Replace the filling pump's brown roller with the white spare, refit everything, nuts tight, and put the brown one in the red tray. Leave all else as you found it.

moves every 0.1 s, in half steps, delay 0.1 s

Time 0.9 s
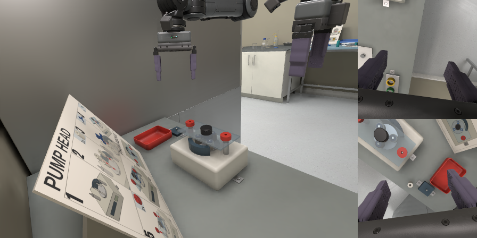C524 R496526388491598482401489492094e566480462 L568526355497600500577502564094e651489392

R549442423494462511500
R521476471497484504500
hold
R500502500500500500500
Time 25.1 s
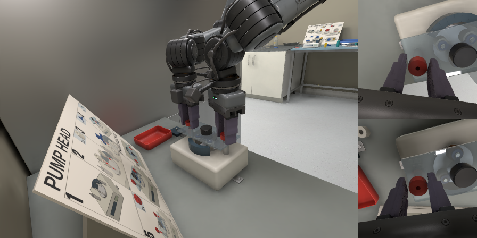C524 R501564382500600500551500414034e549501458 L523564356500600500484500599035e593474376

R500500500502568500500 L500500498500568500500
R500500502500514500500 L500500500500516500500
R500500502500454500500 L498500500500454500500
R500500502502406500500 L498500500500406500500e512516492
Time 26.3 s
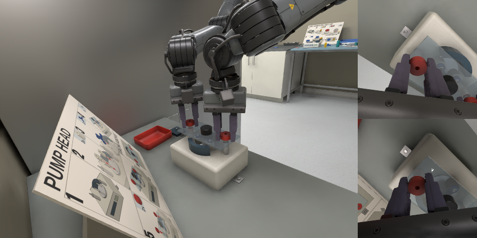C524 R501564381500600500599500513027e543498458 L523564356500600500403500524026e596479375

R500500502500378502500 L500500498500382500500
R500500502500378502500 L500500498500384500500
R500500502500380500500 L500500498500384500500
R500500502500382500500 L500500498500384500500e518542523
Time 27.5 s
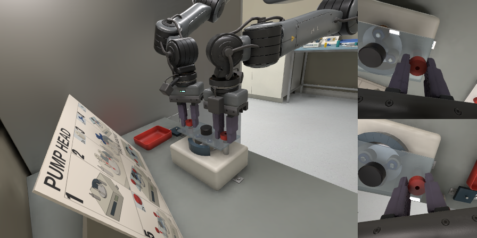C524 R501564381500600500405500532027e532476450 L523564355500600500576500435026e606500388

R500500500500432500500 L502500502500432500500
R500500500500478500500 L498500502
R500500500500496500500
hold
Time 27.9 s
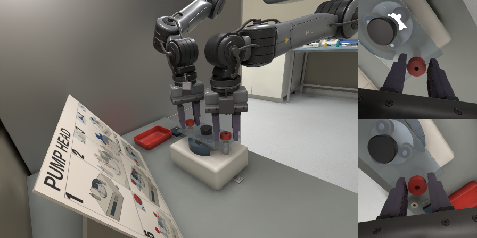C524 R501564382500600500402500480035e532474448 L523564356500600500598500482035e606502390

hold
hold
R500500500500550500500 L500500500500548500500
R500500500500600500500 L500500500500598500500
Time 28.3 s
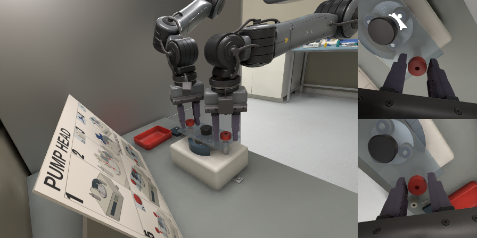C524 R501564382500600500401500485035e532474448 L523564356500600500597500477035e606502390

R500500500500616500500e498522514 L500500500500616500500
R500498498500616500500 L500500500500616500500
R500500500500618500500 L500500500500616500500
R500500500500616500500 L500498500500616500500e485468467
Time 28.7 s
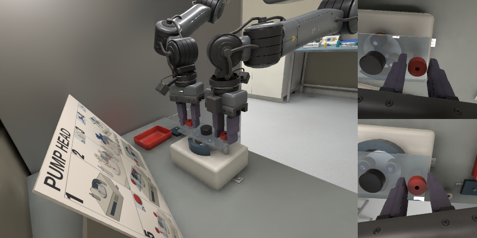C524 R501564382500600500425500566035e532478451 L523564356500600500545500410035e606499386

R500502500500616500500 L500500500500616500500
R500500500500616500500 L500500500500616498500
R500500500500616500500e514536514 L502500500500616498500
R500500500500618500500 L500498500502616500500
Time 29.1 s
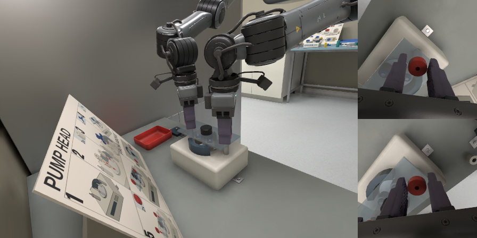C524 R501564382500600500504500600035e533483453 L523564356500600500458500409035e602492380

R502500500500616500500 L500500500502616500500
R500500500500616500500 L500500500500616500500
R498502500500616500500 L500498500500616500500
R500502500500616500500 L500498500500614500500
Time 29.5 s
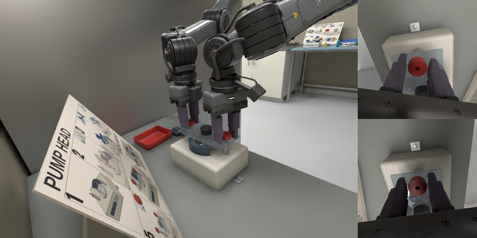C524 R501564382500600500573500568035e537492456 L523564356500600500406500465035e598483375

R502500500500616500500 L500500498500616500500
R502500500500616500500 L500500500500616500500
R500500500502616500500 L500500500500616500500
R498500498502614500500 L500500500500616500500
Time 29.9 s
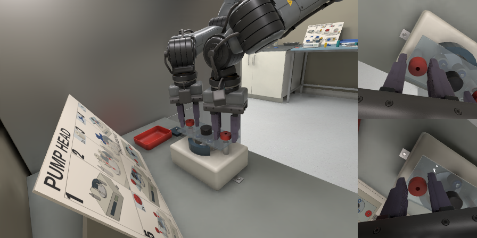C524 R501564382501600500597499475035e544499458 L523564356500600500419500559035e595477375

R500500498500614502500 L498500500500616500500
R500500500500616502484 L498498500500616500484
R500502502500616500500 L500500502500618500500
R500500500500608500500 L500500500500610500500
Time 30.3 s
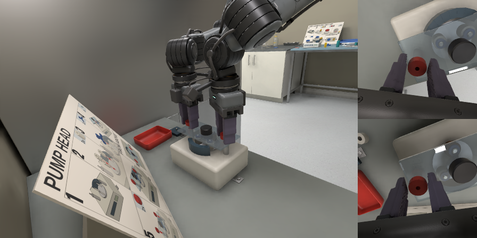C524 R501564382501600500542500409035e548501458 L523564356500600500495500600035e592473376

R500498498500566502500 L500500500500568500500
R500498502502514502500 L500500500500514500500
R500498502502454500500 L500500500500454500500
R500498502500404500500 L500500500500406500500
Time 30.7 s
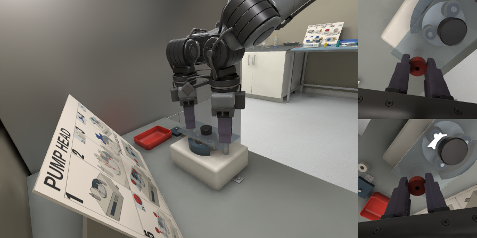C524 R501564381500600500504500400027e550502457 L523564356500600500533500594027e591472377

R500498502500384500500 L500500500500386500492e516520490
R500498502502380500500 L500500500500384500500
R500498502502378500500 L500500500500384500500
R500498502500378500500 L500500500500382500500
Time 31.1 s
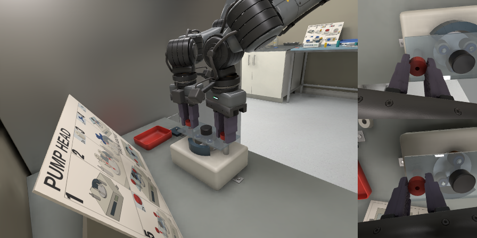C524 R501564381500600500573500431027e547501459 L523564356500600500457500590026e594475375

R498498502500380500500 L500500500500382500500
R500498502502380502500 L500500500500384500500
R500498502500378502500 L500500500500384500500
R500500500500378500500 L500500500500382500500
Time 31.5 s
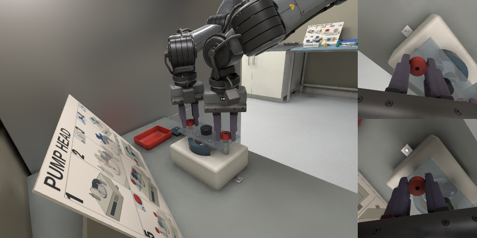C524 R501564381500600500597500524027e542497458 L523564356500600500401500513026e596479375

R500500500500380500500 L500500500500382500500
R500500500500380500500 L500500500500384500500
R500500502500380500500 L500500500500384500500
R500500502500382500500 L500500500500384500500
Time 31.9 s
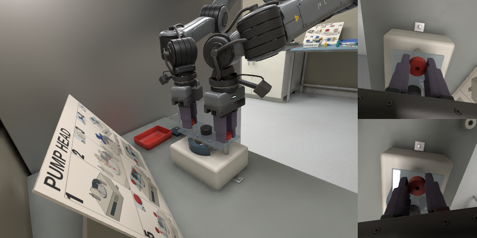C524 R501564381500600500551500586027e535488455 L523564356500600500421500439026e599485376

R500498502500382500500 L500500500500384500500
R500498502500382500500 L500500500500384500500
R500500502500382500500 L500500500500384500500
R500500502500382500500 L500500500500384500500
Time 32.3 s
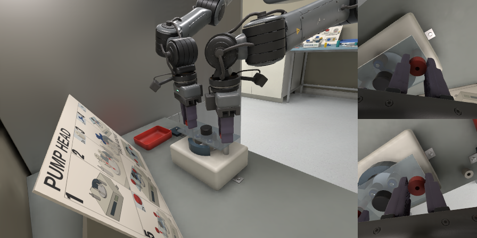C524 R501564381500600500465500594027e532480452 L523564356500600500497500400026e603493381

R500500502500382500500 L500500500500384500500
R500500502500384500510 L500500500500384500510
R500500502500384500508 L500500500500384500509
R500498502500390500500 L500500500500392500500
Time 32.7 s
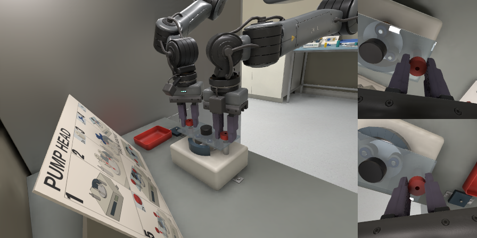C524 R501564381500600500405500532027e532475449 L523564356500600500576500435026e606500387

R500500502500430500500 L500500500500432502500
hold
L500500500500498500500
hold
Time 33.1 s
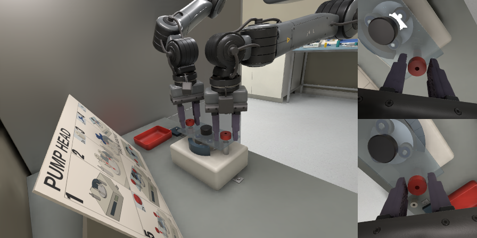C524 R501564382500600500402500480035e532473448 L523564356499600500598501482035e607502390

hold
hold
R500498500500548500500e497512508 L500500500500550500500
R500498500500598500500 L500500500500600500500
R500502500500616500500 L500500498500616500500
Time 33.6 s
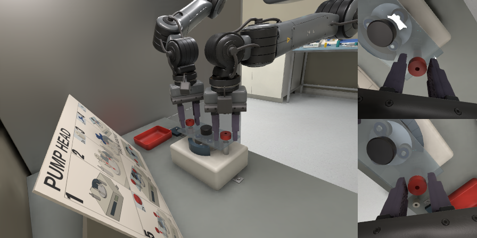C524 R501564382500600500401500485035e532474448 L523564356500600500597500477035e606502389

R500500498500616500500 L500500500500616500500
R500500500500616500500 L500500500500616498500
R500500500500618500500e503528517 L500500500500616498500e483462467
R500500500500618500500 L500498500500616500500
